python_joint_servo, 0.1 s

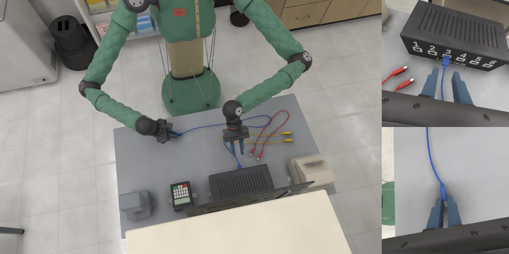R joints 39 45 -37 109 -94 85 -45, 724 -191 877, -1 57 -82, 100 2 0, 9. L joints 65 33 -67 104 -150 81 63, 908 83 954, 72 1 -70, 1 -100 0, 27. Torso joints 642. Base. Camera 1260 -152 2096, -42 4 -91, 19 98 -5
right.servo_j([0.684, 0.783, -0.652, 1.905, -1.647, 1.487, -0.787])
right.gripper.move(0.009)
left.servo_j([1.142, 0.578, -1.176, 1.809, -2.612, 1.422, 1.106])
left.gripper.move(0.027)
torso.move(0.642)
base.move(0.000, 0.000, 0.000)

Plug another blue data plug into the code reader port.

right.servo_j([0.686, 0.784, -0.651, 1.907, -1.645, 1.489, -0.786])
right.gripper.move(0.000)
left.servo_j([1.143, 0.576, -1.175, 1.808, -2.606, 1.422, 1.103])
